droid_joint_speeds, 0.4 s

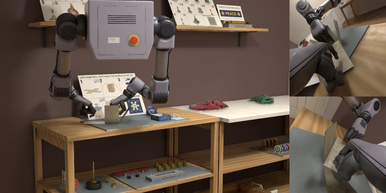R joints 13 1 80 -140 85 101, 461 -63 40, 1 5 -100, 20 98 5, 0, tips 21 44 80, 20 46 124, 5 44 74, -11 40 67, -27 37 59. L joints 27 5 57 -135 94 77, 499 103 37, -2 -8 -100, 17 98 -8, 24, tips 16 -19 113, 23 -72 109, 5 -43 73, -11 -40 65, -27 -38 58. Torso joints 590. Base. Camera -1880 330 443, 97 -23 -12, -23 -97 0

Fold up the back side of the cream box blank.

[-0.01, 0.00, -0.15, 0.01, -0.12, -0.10, 1.00, 0.000, 0.000, 0.000, 0.000, 0.000, 0.000, 0.000, 0.000, 0.000, 0.000, 0.000, 0.000, 0.000, 0.000, 0.000, 0.01, -0.04, -0.16, -0.08, -0.12, -0.09, 0.70, 0.000, -0.003, 0.000, 0.001, -0.001, 0.000, 0.000, 0.000, 0.000, 0.000, 0.000, 0.000, 0.000, 0.000, 0.000, 0.000, 0.000, 0.000, 0.000]
